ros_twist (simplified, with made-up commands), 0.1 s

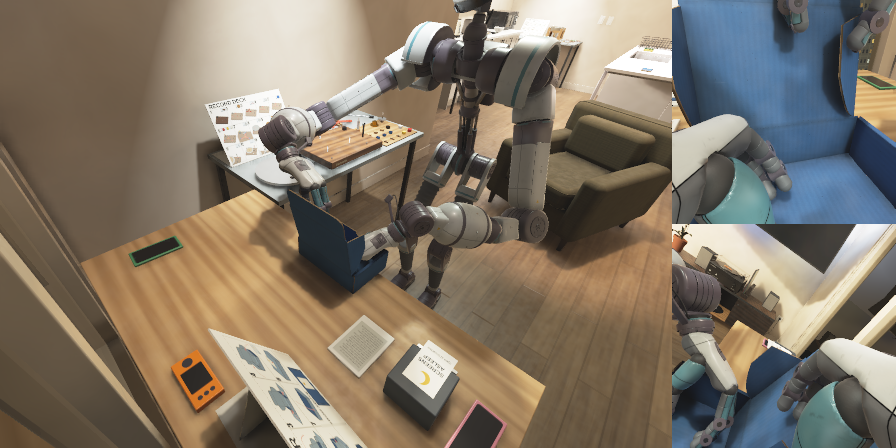R 800 -30 206, 8 25 -96, 15 95 26, 51, tips 25 22 153, 30 93 154, 5 94 154. L 713 44 29, 5 -54 -84, -100 -2 -5, 40, tips 21 -28 153, 29 -88 155, 6 -89 154. Base. Camera 1297 519 751, -58 -54 -62, -70 71 4

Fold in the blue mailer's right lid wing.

right_twist: {linear: {x: 0.062, y: 0.027, z: -0.015}, angular: {x: 0.00, y: 0.36, z: 0.60}}
right_gripper: {position: 0.048}
right_thumb: {thumb_x: -0.011, thumb_y: 0.002, thumb_z: 0.001}
right_index: {index_x: 0.000, index_y: 0.000, index_z: 0.000}
right_middle: {middle_x: 0.010, middle_y: -0.002, middle_z: 0.000}
left_twist: {linear: {x: 0.000, y: 0.000, z: 0.000}, angular: {x: 0.00, y: 0.00, z: 0.00}}
left_gripper: {position: 0.042}
left_thumb: {thumb_x: 0.000, thumb_y: 0.000, thumb_z: 0.000}
left_index: {index_x: 0.000, index_y: 0.000, index_z: 0.000}
left_middle: {middle_x: 0.000, middle_y: 0.000, middle_z: 0.000}
cmd_vel: {linear: {x: 0.000, y: 0.000}, angular: {z: 0.00}}
